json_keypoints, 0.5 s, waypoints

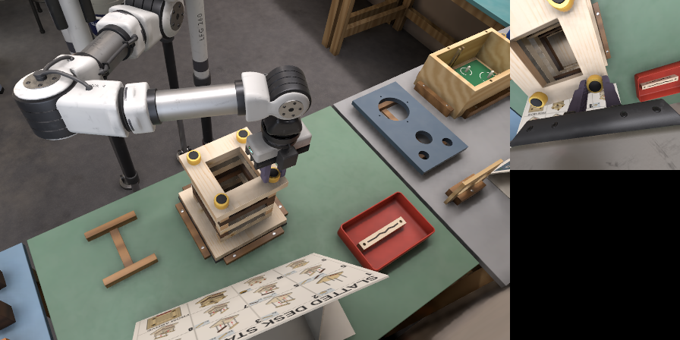R 664 47 209, 0 0 -100, 11 99 0, 27. Base. Camera 980 -242 841, -45 34 -83, 53 84 6
{"arm": {"points": [663.5, 46.5, 328.5, 661.5, 23.4, 208.5, 666.8, 70.3, 208.6]}, "base": [0.0, 0.0, 0.000]}

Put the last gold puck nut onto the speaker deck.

{"arm": {"points": [663.7, 46.3, 326.6, 653.6, 43.6, 206.7, 673.0, 49.7, 206.6]}, "base": [0.1, 0.0, 0.000]}
